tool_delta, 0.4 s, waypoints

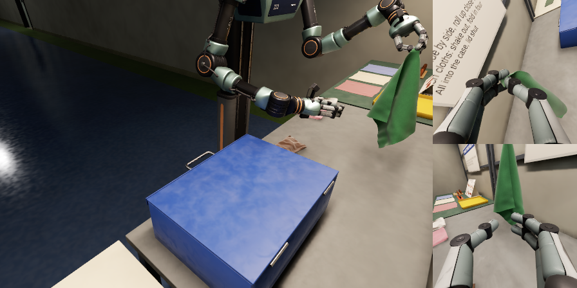R 439 383 856, 97 14 21, 21 1 -98, 20, tips 0 -19 146, 12 18 147, -12 18 146. L 677 184 896, 3 47 -88, -72 63 31, 0, tips 0 3 145, 12 -1 147, -12 -1 145. Base. Camera 1458, 0 54 84, 100 0 0

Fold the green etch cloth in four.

R500500500500500500499t500500500i500501501m500500500 L500500500500500500500t500470479i500524485m500522487 B500500500
